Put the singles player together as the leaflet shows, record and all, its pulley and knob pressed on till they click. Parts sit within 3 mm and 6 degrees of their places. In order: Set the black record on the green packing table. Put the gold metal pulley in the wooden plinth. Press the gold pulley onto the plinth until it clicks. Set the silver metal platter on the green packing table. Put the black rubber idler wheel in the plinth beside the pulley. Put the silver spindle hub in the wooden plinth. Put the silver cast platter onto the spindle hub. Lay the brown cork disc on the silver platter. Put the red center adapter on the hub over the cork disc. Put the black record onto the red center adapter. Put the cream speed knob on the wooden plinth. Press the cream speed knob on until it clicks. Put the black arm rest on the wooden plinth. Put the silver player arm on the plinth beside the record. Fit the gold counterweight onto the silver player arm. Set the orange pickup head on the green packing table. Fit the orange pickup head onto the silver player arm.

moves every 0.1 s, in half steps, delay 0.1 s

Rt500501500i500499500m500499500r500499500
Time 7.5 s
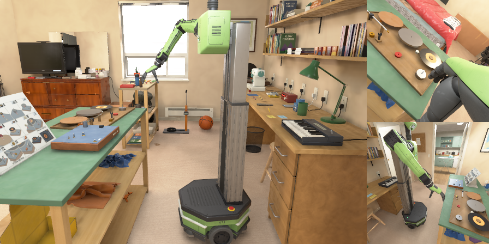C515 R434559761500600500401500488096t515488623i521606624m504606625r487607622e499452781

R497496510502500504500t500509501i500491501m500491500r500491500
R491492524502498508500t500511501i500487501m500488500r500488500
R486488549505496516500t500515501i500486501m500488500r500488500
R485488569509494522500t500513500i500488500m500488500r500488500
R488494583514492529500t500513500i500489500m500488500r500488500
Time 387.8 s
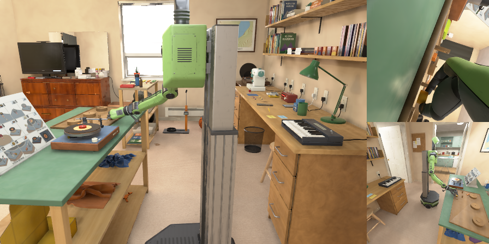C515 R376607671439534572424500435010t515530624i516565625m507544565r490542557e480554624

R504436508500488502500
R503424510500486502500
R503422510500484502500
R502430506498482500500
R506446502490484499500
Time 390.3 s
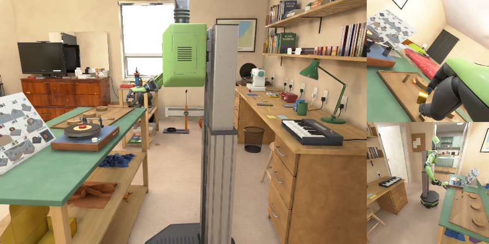C515 R410582675452586481420449469010t515530624i516565625m507545563r490542556e490518646

R530484502471504485500
R524486501477502487500t503514496r500501500
R520488499481502489500
R514492499488502493500
R510494499492500496500
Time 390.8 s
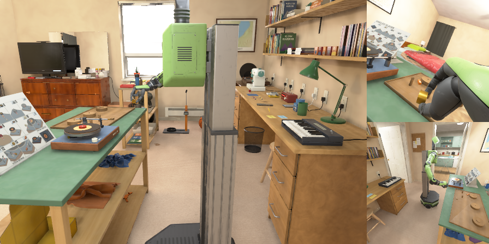C515 R418579674461585464414453482010t516530624i516565625m507545563r490543556e490516646

R504496500496500498500
hold
R500500500
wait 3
B500500501
B500500505
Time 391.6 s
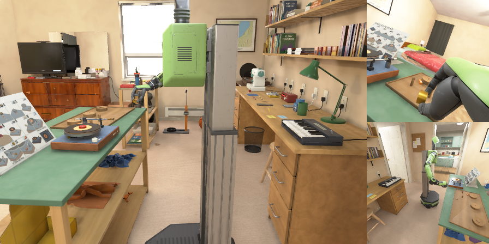C515 R419578674462584462413454484010t516530624i516565625m507545563r490543556e490516646

B500500512
B500500520
R498498498 B500500527
B500500533
R498500498 B500500540
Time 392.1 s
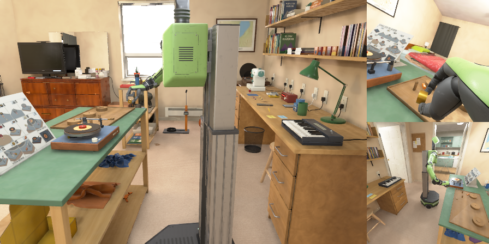C515 R409578668465584459414453478010t516530624i516565625m507545563r490543556e484516645

R498500498 B500500545
Rt501514496 B500500551
B500500556
R498498498 B500500562
B500500566
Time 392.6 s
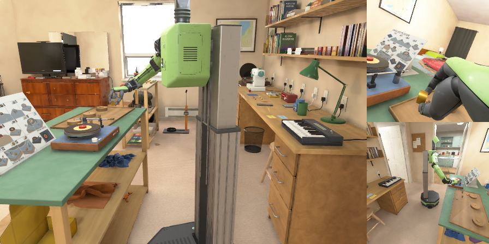C515 R385578648472584454419453463010t516530624i516565625m507545563r490543556e463516639

B500500570
B500500575
R500500498 B500500578
B500500581
B500500584
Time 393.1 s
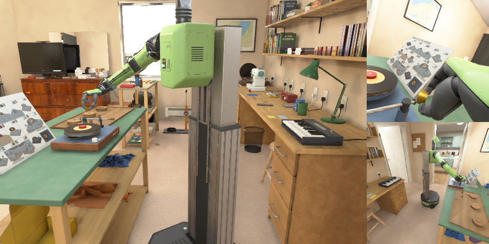C515 R356578610486584448432454443010t516530624i516565625m507545563r490543556e435516623

B500500587
B500500587
B500500589
B500500589
B500500589
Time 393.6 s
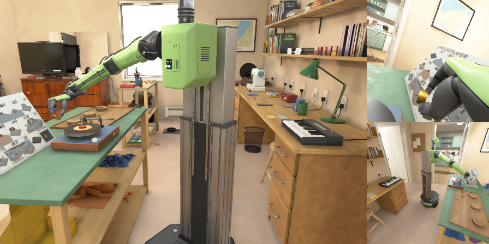C515 R337578558503584446453454425010t516530624i516565625m507545563r490543556e408516595

B500500589
B500500588
B500500586
B500500584
B500500581
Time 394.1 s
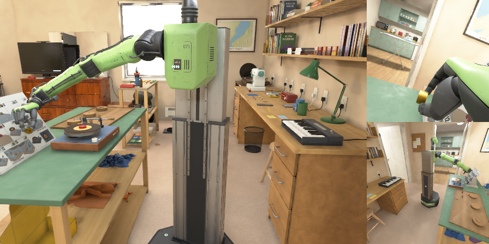C515 R335578502519584450479454414010t516530624i516565625m507545563r490543556e391516559

B500500578
Rt500514496 B500500575
B500500571
B500500567
B500500561
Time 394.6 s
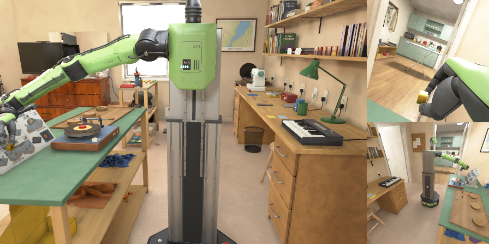C515 R348578455532584457503454411010t515530624i516565625m507545563r490543556e386516525

R500498502 B500500556
B500500551
B500500545
R500500502 B500500539
B500500533
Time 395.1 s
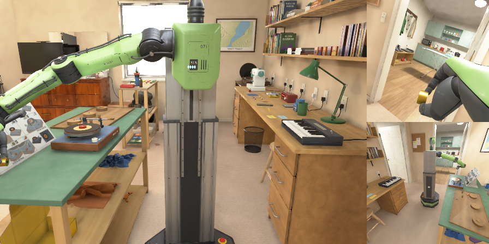C515 R363578426540584464519454414010t515530624i516565625m507545563r490543556e388516500

B500500526
B500500519
R498498502 B500500513
hold
B497500501
